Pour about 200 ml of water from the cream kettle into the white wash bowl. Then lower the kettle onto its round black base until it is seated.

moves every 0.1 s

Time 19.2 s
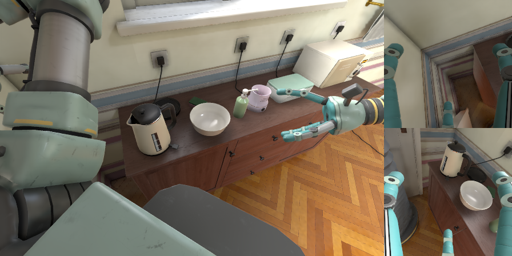C549 R564578324412543521534524591142t500418647i571541647m429541647e625587250 L380557336470559575587485547142t500582647i571459647m429459647e448507336

R500499499 L500499498t500499500i498501500m502501500
Li496503501m504503501
Lt500496501i484509505m516509505
Lt500496501i484509505m516509505
Lt500496501i483509504m517509504
Lt500496500i483510502m517510502
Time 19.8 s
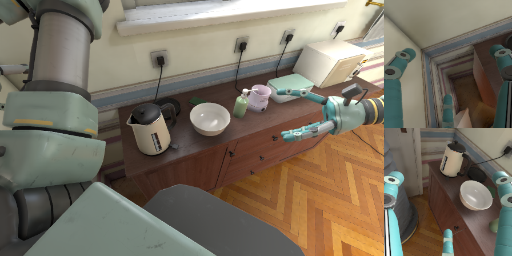C549 R564579324412543521534524591142t500418647i571541647m429541647e625587250 L380557336470559575587485547119t500577648i554468651m446468651e448507336

Lt500496500i483510501m517510501
L500498499t500495500i483510500m517510500
Lt500493501i484510499m516510499
Lt500492501i484509498m516509498
Lt500491500i485508497m515508497
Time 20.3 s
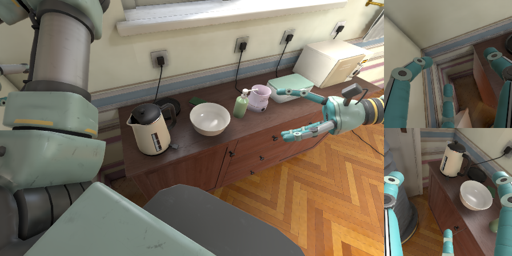C549 R564578324412543521534524591142t500418647i571541647m429541647e625587250 L380557336470559575587485547079t500570648i532482652m468482652e449507336

Lt500491499i487507497m513507497
L500499498t500491498i488507497m512507497
Lt500492499i489507498m511507498
Lt500495499i491506498m509506498
hold
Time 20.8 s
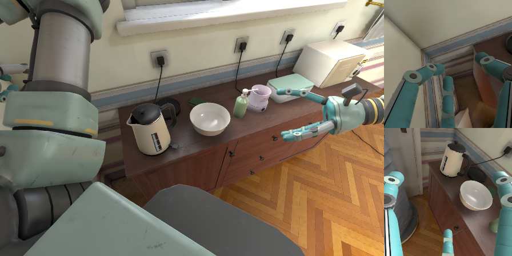C549 R564578324412543521534524591142t500418647i571541647m429541647e625587250 L380557336470559575587485547038t500555647i512493648m488493648e448507336

hold
L500498498
L500497497
hold
hold
hold
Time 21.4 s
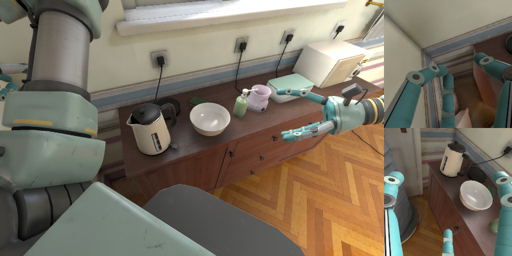C549 R564579324412543521534524591142t500418647i571541647m429541647e625587250 L380556335470559575587485547033t500554647i509495647m491495647e448507336

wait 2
L500499498500501500500
L501500499498502501500
L502500499497503502500
L503501499495505504500e508509506
L505501499493507505500
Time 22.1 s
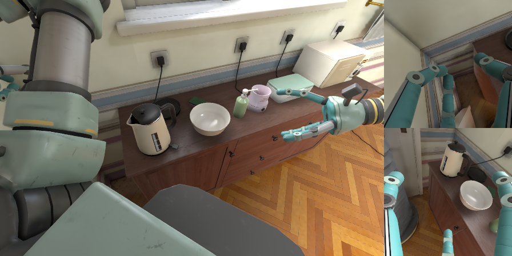C549 R564578324412543521534524591142t500418647i571541647m429541647e625587250 L381557336471561574589489544033t500554647i509495647m491495647e449507336

L506502500491509506500e509513507
L507503500489510506500e510513507
L507503499488512507500e511515509
L508504499486514508500e512516508
L510505498484516509500e513518508
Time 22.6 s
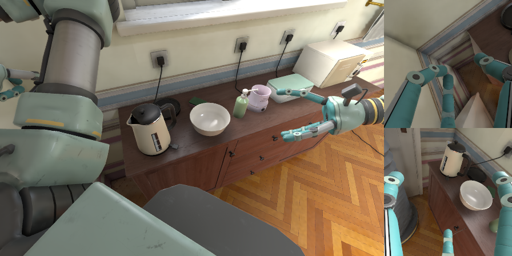C549 R564579324412543521534524591142t500418647i571541647m429541647e625587250 L384559336476569568595503531033t500554647i509495647m491495647e452511338

L511506497483518510500e515519509
R500498498 L512506496481519510500e516520509
L512506495479521511500e516523509
L513506493477523511500e517524509
L514506491475524511500e518527509
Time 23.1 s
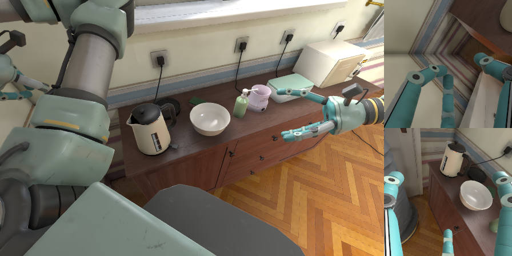C549 R564578324412543521534524591142t500418647i571541647m429541647e625587250 L389562334482585549597523496033t500554647i509495647m491495647e457519341

L514505490473526510500e518529509
L515505488471527509500e519530508
L515504486470528509500e519532507
L515502484468529508500e519536507
L516499483466530507500e520538506
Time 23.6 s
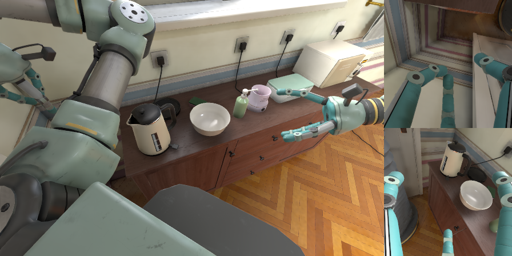C549 R564578323412543521534524591142t500418647i571541647m429541647e625587250 L395565329484597520585524453033t500554647i509495647m491495647e464530345

L516496482463530505500e520540505
L517493481462530503500e520539503
L518490480460529501500e519543502
L519487481458528500500e518546500
L521482482455526498500e519548498
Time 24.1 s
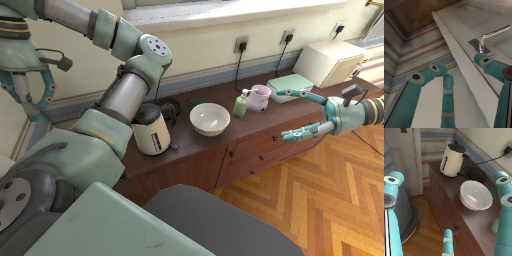C549 R564579323412543521534524591142t500418647i571541647m429541647e624587250 L403562319477592468552484416033t500554647i509495647m491495647e470547346

L522478482452522498500e515552496
L522474483451514500500e507557495
L517472483454502506500e495563494
L510472483462488517500e477563494
L503474483471478529500e459562493
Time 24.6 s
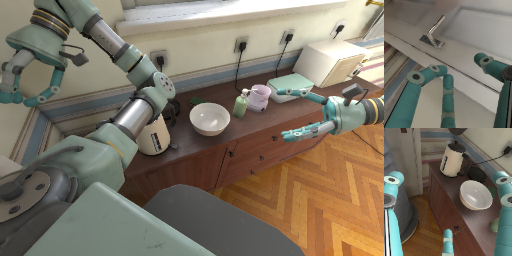C549 R563578323412543521534524591142t500418647i571541647m429541647e624587250 L410551312469558425546439435033t500554647i509495647m491495647e470570344

L499475483479472541500
L500475485483471550500
L505474488484473556500
L511476492484476559500
L517478497483479562500
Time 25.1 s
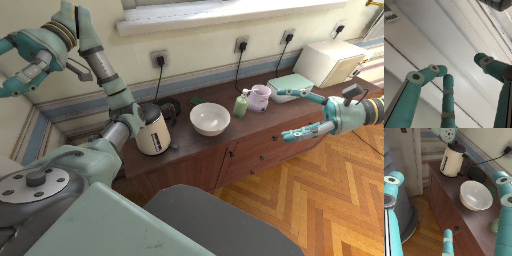C549 R564578323412543521534524591142t500418647i571541647m429541647e625587249 L412540306480514403595478477033t500554647i509495647m491495647e445593338

L523483502482481564500
L500499499500500500500
hold
hold
hold
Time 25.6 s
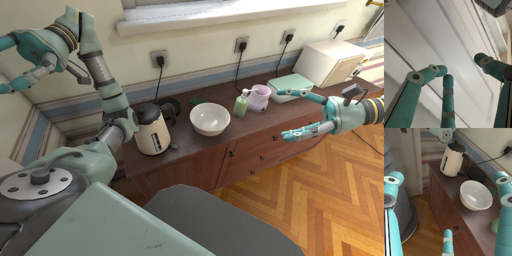C549 R564579323412543521534524591142t500418647i571541647m429541647e625587249 L414538306483507402598493483033t500554647i509495647m491495647e439596336

hold
L500498497
Le497500499
Le486501497
L500499498e476502494
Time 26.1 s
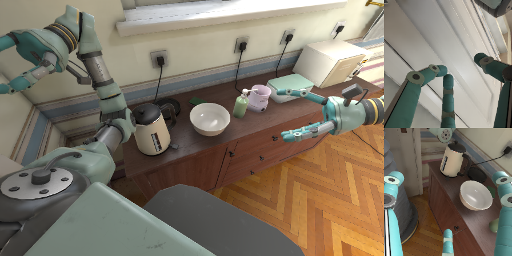C549 R564579323412543521534524591142t500418647i571541647m429541647e624587250 L414538306483507402598493483033t500554647i509495647m491495647e437596335

Le472501493
Le472499493
R500499495501501501500 L500495499500500499500e478495496
R502500486504503502500 L500485502499501497500e490487504
R505502476508505505500 L503472506498504493500e507477514
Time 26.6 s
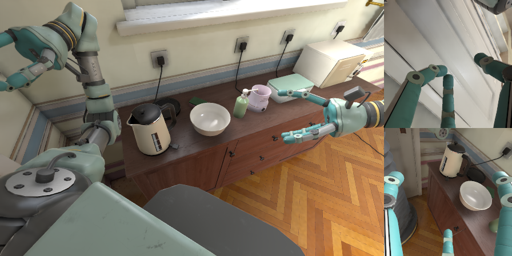C549 R564579321412541524535523591142t500418647i571541647m429541647e625588248 L414536307483506402598491482033t500554647i509495647m491495647e426595332

R508502466511508507500 L511456510496508485500e525465524
R509503460513509508500 L522446512493511478500e539459528
R510503457514510508500 L535444512490514473500
R509504456514510509500 L546449511488516472500
R508504457514510509500 L555457509486517472500
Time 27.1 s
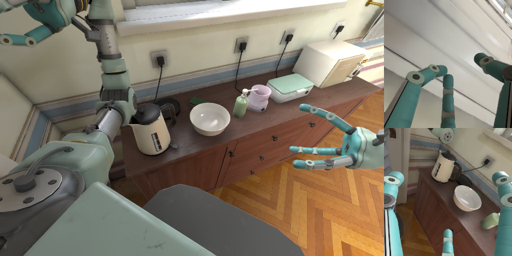C549 R567580308412527540544512589142t500418647i571541647m429541647e626601225 L422518312470505405587461470033t500554647i509495647m491495647e441580343

R508504457514510509500 L560465507484518473500
R508504458514510508500 L562473506481519474500
R507504459514509508500 L562481505479519476500
R506504462512509507500 L561489505478519478500e583502480
R505503469510507506500 L559497505476519480500e577509473
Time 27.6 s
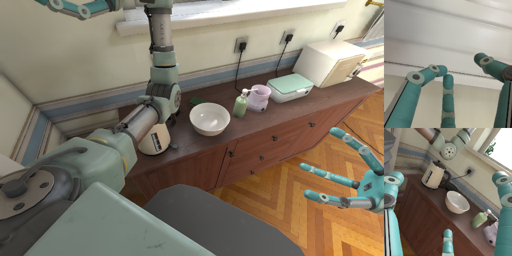C549 R571581292417507556556501583142t500418647i571541647m429541647e619612198 L447507317446497416557425466033t500554647i509495647m491495647e476574343

R502501480506505504500 L555504506475519481500
R500500491 L551510508474519483500
L548517510473519484500
L544523511472519486500e551524456
L541528512471518487500e535528461
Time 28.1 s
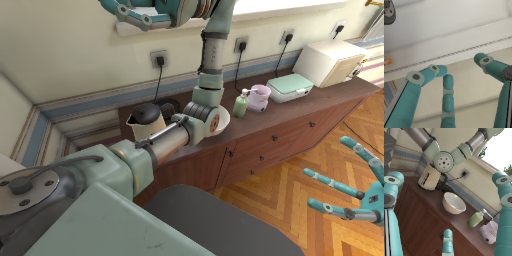C549 R572582287420501560560499580142t500418647i571541647m429541647e615615191 L470512322421485441526404490033t500554647i509495647m491495647e504581327

L536533513470518489500e520532467
L532538515470518490500e512534470
L530543516469518491500e508534471
L527548517469518491500e504534472
L525553519468517492500e501534472
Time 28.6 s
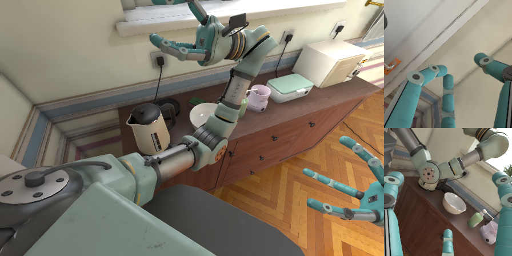C549 R572582287420501559559499580142t500418647i571541647m429541647e615615191 L483527329408478468514404524033t500554647i509495647m491495647e510595314

L521557520468517493500e500534471
L518560520468517494500e496533472
L514564521469518494500e491533475
L512567522469518495500e486532478
L508570523468518496500e482532480
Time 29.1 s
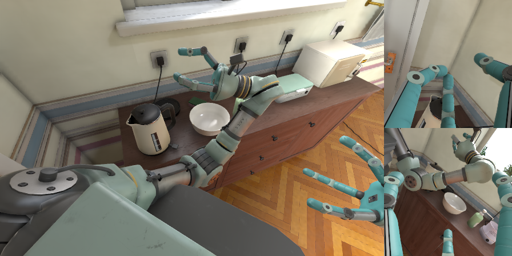C549 R572582288420501559559499580142t500418647i571541647m429541647e614615191 L491556340402481506518425563033t500554647i509495647m491495647e507610303

L506571523468519497500e480532480
L502573523468519497500
L499573524469520498500
L496572523470520498500e474529478
L493569523472520499500e470527482
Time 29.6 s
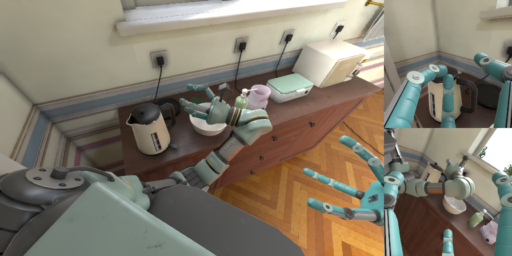C549 R572582288420501559559499580142t500418647i571541647m429541647e615615191 L492587352408494538537458583033t500554647i509495647m491495647e497623295

L490563521474518500500e469524485
L488557520476518501500e465521491
L486552519477517501500e465519491
L484550519478518501500e461518495
L481548519479518502500e453515502
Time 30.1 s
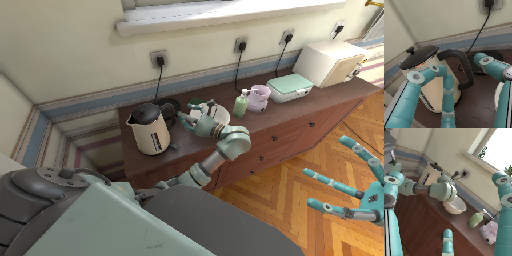C549 R572582288420501559559499580142t500418647i571541647m429541647e615615191 L488609360419509558556484581033t500554647i509495647m491495647e483633289

L479543519480518502500e449513507
L479535517482516503500
L482526513486513502500
L489515507
L495506503496504500500
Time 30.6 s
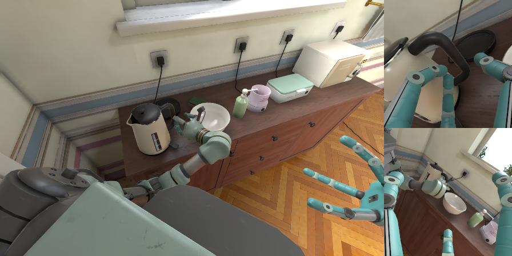C549 R572582288420501559559499580142t500418647i571541647m429541647e615615191 L481623367432521570572504569033t500554647i509495647m491495647e465637291

hold
hold
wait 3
R498498499
R497497499501500500500 L497499500
R496497499 L497499501
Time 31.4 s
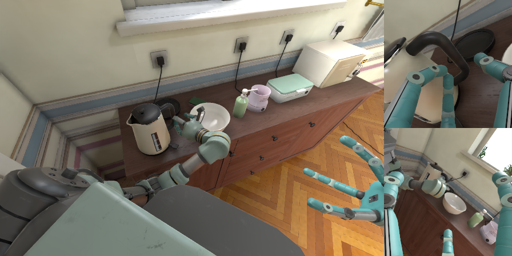C549 R572582287420501559559499580142t500418647i571541647m429541647e615615191 L481624367433522571573505568033t500554647i509495647m491495647e464637292

hold
hold
hold
hold
L494506504
L489513508e487499506
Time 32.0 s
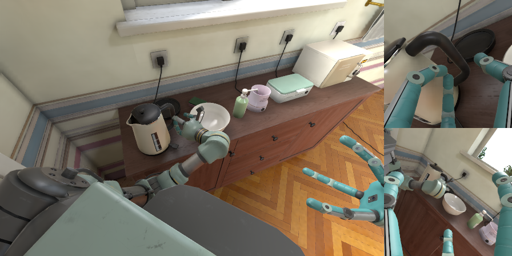C549 R571581287420500559559498580142t500418647i571541647m429541647e615615191 L481624367433522571573505568033t500554647i509495647m491495647e464636292

L482517514e483498508
L479516518500499500500
L478511521
L480508522
L483505522
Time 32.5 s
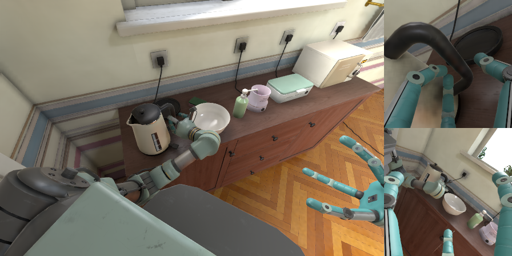C549 R571581287420500559559498580142t500418647i571541647m429541647e615615191 L473630375432522570572505569033t500554647i509495647m491495647e456635297

L486504522
L488503521
L489503520499501500500
L488502517499501501500
L488502516498501502500
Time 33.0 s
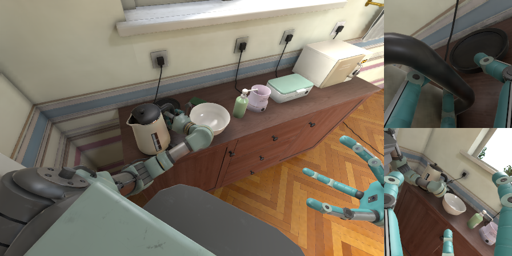C549 R571581287420500559559498580142t500418647i571541647m429541647e615615191 L468632383432522570573506569033t500554647i509495647m491495647e450631304

L487501515498501502500
L488501514497501503500
L489499510496502504500
L492498507494502506500e493494508
L494497503492503508500
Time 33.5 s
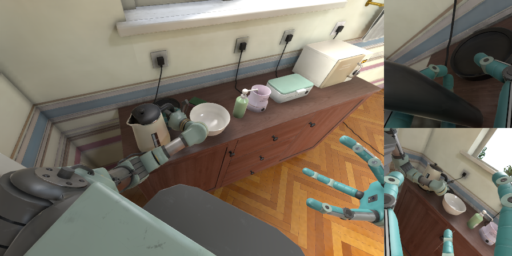C549 R571581287420500559559498580142t500418647i571541647m429541647e615615191 L463633389432522570573513567033t500554647i509495647m491495647e446628308

L497496501492503508500
L498497500494502506500
Li500500499
hold
Li501499499
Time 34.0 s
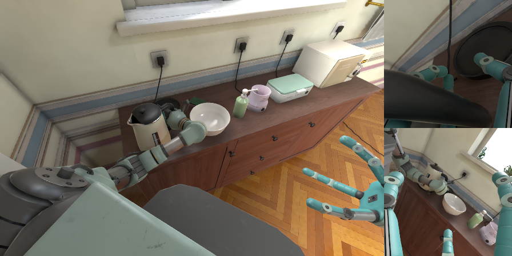C549 R571581287420500559559498580142t500418647i571541647m429541647e615615191 L463633389433522570574524563033t500554647i508495646m491495647e445628308

Li501499500
Li502499501
Lt500481500i502500502
Lt500490504i502500503
Lt500481500i501501502
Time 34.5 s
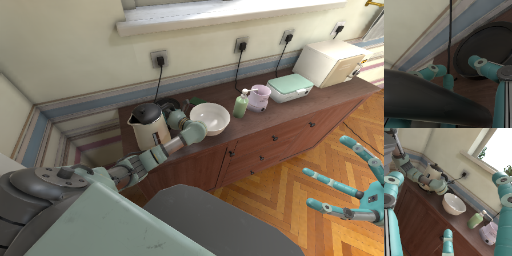C549 R571581287420500559559498580142t500418647i571541647m429541647e615615191 L463632389432522570574524563026t500542648i510494648m491495647e445628308

Lt500473492i499502501
Lt500472490i497502498
Lt500474487i496502497
Lt500479488i498500497
Lt500482489i500498498
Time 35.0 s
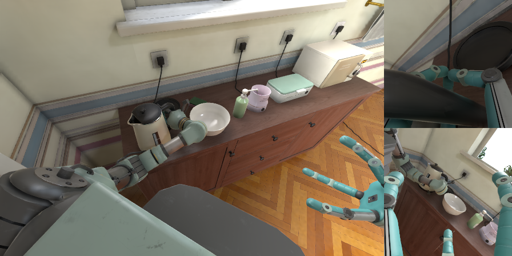C549 R571581287420500559559498580142t500418647i571541647m429541647e615615191 L463632389432522570574524563002t500509637i507496646m491495647e445628308

Lt500485490i502497499
Lt500486491i501500500
Lt500487491i501501501
Lt500488491
Lt500488487
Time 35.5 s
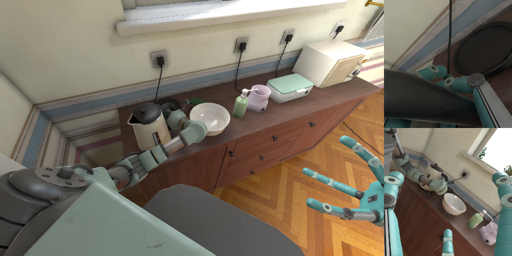C549 R571581287420500559559498580142t500418647i571541647m429541647e615615191 L463632389432522570574524563009t500483620i509494646m491495647e445628308

Lt500489482
L499497499t500489484
L499487500501503500500i499501501
L500476500501506501500i500503501
L500463502501508501500i500506500
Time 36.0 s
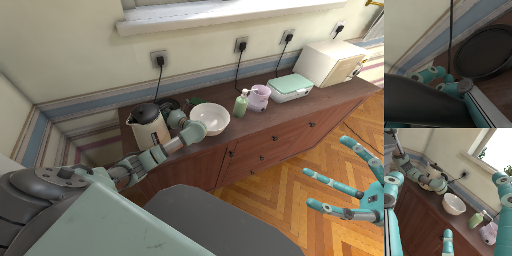C549 R571581287420500559559498580142t500418647i571541647m429541647e615615191 L463630389434521572575522562017t500472605i507491647m491495647e444628308

L501456503500509502500i502511499
L502451503499510502500i502513498e490490512
L504450502499511502500e490488514
L509449502499512501500
L516451500500513500500
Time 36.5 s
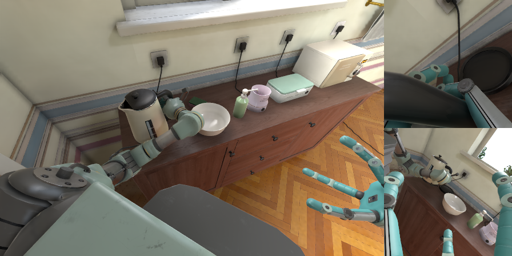C549 R571581287420500559559498580142t500418647i571541647m429541647e615615191 L465612391445518582583521551015t500472605i508498647m491495647e439624312

L528455498500514499500
L541460495499515497500
L553469492499515495500
L561476490499515493500e537494511
L566482489499515492500e539494510
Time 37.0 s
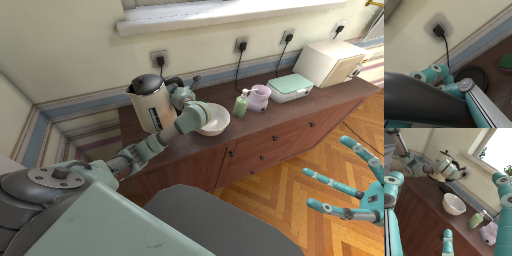C549 R571581287420500559559498580142t500418647i571541647m429541647e615615191 L483597390465519592593514533015t500471605i508498647m491495647e447622316

L568484489498515491500e540492509
L568484488498515491500e541492508
L567484488498515491500
L567485488499515492500
L567485489499515492500
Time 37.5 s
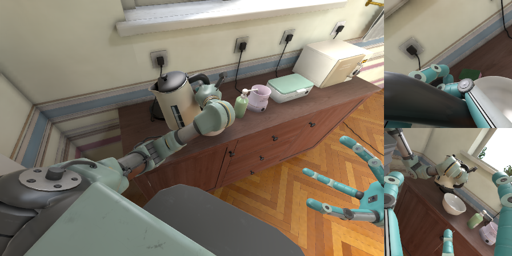C549 R571581287420500559559498580142t500418647i571541647m429541647e615615191 L512592386488521597599499513015t500472605i508498647m491495647e462619319

L567485489499515492500
L567485489498516492500
L567485489498516492500
L567484489499516491500e534484504
L567485489499515492500e533483503
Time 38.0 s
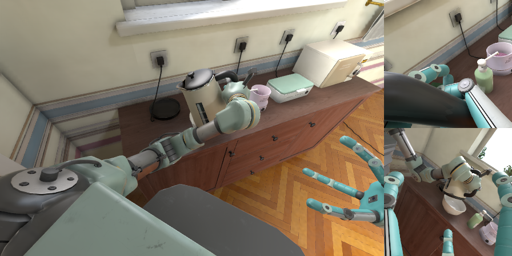C549 R571581287420500559559498580142t500418647i571541647m429541647e614615191 L541587383512520597598484491015t500471604i508498647m491495647e476614320

L567485489499515492500
L567485489499515492500
L566486489499515491500
L565489490499515490500
L560496491499515489500
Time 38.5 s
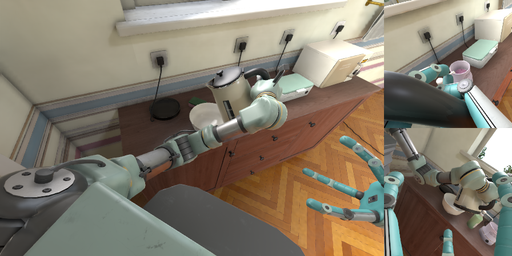C549 R571581287420500559559498580142t500418647i571541647m429541647e614615191 L570582379534516593591470471015t500471604i508499647m491495647e490609318

L543514494497512486500
L523531498495508484500
L504539501492504482500
L494534503491501481500i500494500
L491517503491499480500i500490500
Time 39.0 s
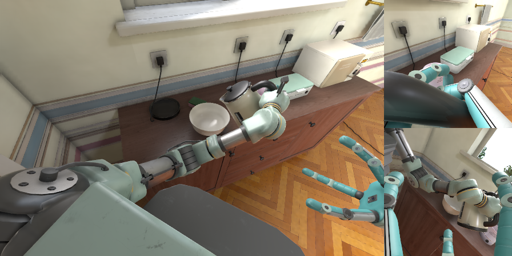C549 R571581287420500559559498580142t500418647i571541647m429541647e614615191 L581593379548510587577446465016t500470603i508498647m491495647e491616311

L492501502491497480500i500489500
L494490501490497481500e506502492
L495486501490496481500i503504500e507500494
L492487503490497483500i504512500
L491490504493498484500i501514500
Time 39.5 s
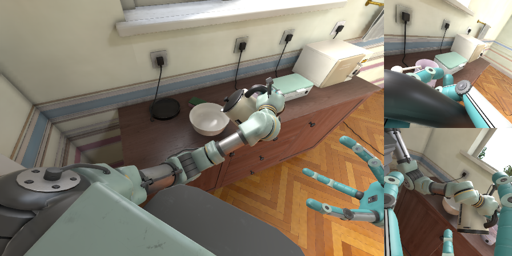C549 R571582287420500559559498580142t500418647i571541647m429541647e614615191 L579592380547507588558422475020t500468601i508490646m491495647e492619306

L491492503495499490500i500515500
Li500514499
Li500510499
Li501501499
Li502490500
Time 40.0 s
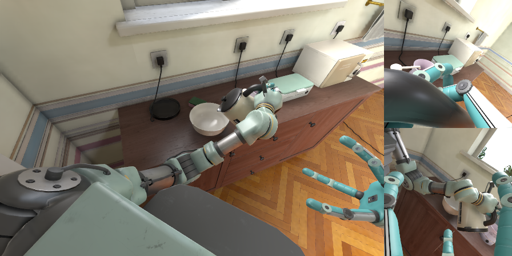C549 R571581287420500559559498580142t500418647i571541647m429541647e614615191 L577591381547505588549416478018t500468601i508505646m491495647e491620305

Li501485500
Li501485500
L498497500499500501500i502487500
Li505496501
L499497499i507507502m500500499
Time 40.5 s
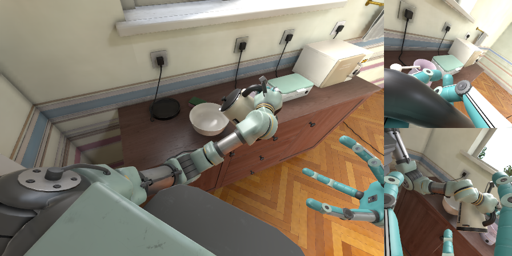C549 R571581287420500559559498580142t500418647i571541647m429541647e614615191 L577591381547505588549416478024t500468601i507482646m491495647e491620305

Li502514502m501500499
Li499515501
Li500515500
Li498516497
Li497512496m499501501
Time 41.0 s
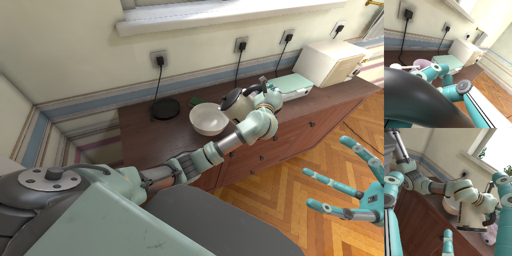C549 R571581287420500559559498580142t500418647i571541647m429541647e614615191 L577591381547505588549416478017t500468601i509501647m492495646e491620305

Li497504496
Li500492499
Li501485501
Li502485501m501500500
Li504485502m501500499
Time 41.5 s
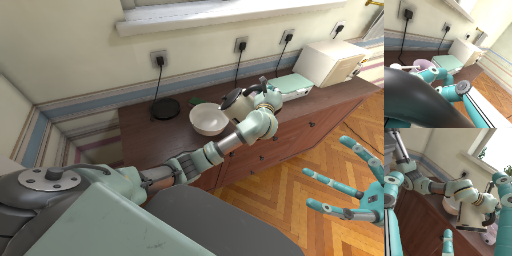C549 R571581287420500559559498580142t500418647i571541647m429541647e614615191 L577591381546504588549416478018t500468601i505493645m491495647e491620305

Li508492503m502500498
Li511503505m501500499
Li505511503
Li500515501m498499501
Li497516498
